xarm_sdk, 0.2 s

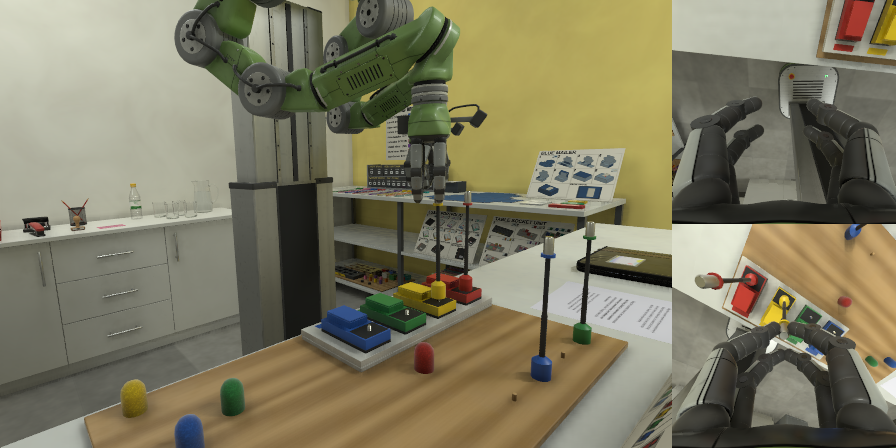R 375 -77 992, 0 0 -100, 46 -89 0, 6, tips 19 -11 146, 18 11 146, -18 6 147, -18 -5 147. L 221 180 993, 0 0 -100, -4 -100 0, 49, tips 18 33 147, 18 -32 147, -18 -32 147, -18 32 147. Base. Camera 727 -676 1057, -68 71 -17, 72 69 -3
right.set_servo_cartesian([375.2, -76.7, 992.3, -179.8, -0.1, 27.3])
right.set_gripper_position(40)
right.move_thumb(18.7, -10.5, 145.7)
right.move_index(18.4, 11.4, 145.7)
right.move_middle(-18.4, 5.7, 146.6)
right.move_ring(-18.4, -4.8, 146.9)
left.set_servo_cartesian([220.7, 179.9, 993.3, -179.8, -0.1, -2.1])
left.set_gripper_position(332)
left.move_thumb(18.4, 32.8, 146.5)
left.move_index(18.4, -32.5, 146.6)
left.move_middle(-18.4, -32.5, 146.6)
left.move_ring(-18.4, 32.5, 146.6)
base.move(0.0, 0.0, 0.0)

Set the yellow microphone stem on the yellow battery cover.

right.set_servo_cartesian([375.6, -76.5, 989.1, -179.8, -0.2, 27.3])
right.set_gripper_position(0)
right.move_thumb(18.7, -1.6, 141.6)
right.move_index(18.4, -1.0, 140.4)
right.move_middle(-18.4, -10.8, 138.4)
right.move_ring(-18.4, 11.6, 138.6)
left.set_servo_cartesian([220.6, 179.9, 993.4, -179.8, -0.1, -2.1])
left.set_gripper_position(334)
left.move_thumb(18.4, 33.2, 147.0)
left.move_index(18.4, -32.4, 146.9)
left.move_middle(-18.4, -32.4, 146.9)
left.move_ring(-18.4, 32.4, 146.9)
base.move(0.1, 0.1, 0.0)
